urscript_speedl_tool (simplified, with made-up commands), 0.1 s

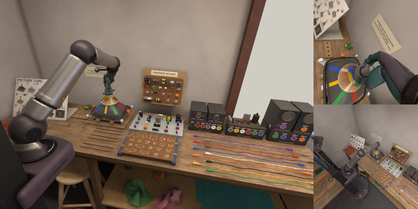R -335 459 1112, -1 100 1, -56 -1 83, 40, tips 22 16 124, 23 72 125, 4 70 123, -10 43 56, -22 42 51. Base. Camera 708, 1 46 89, 100 -3 0

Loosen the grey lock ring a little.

speedl(in_tool([0.006, 0.003, -0.031, 0.00, 0.00, 0.00]), a=5)
rq_move(189)
set_thumb([0.000, 0.000, 0.000])
set_index([0.000, 0.000, 0.000])
set_middle([0.000, 0.000, 0.000])
set_ring([0.000, 0.000, 0.000])
set_little([0.000, 0.000, 0.000])
set_base([0.000, 0.000, 0.00])
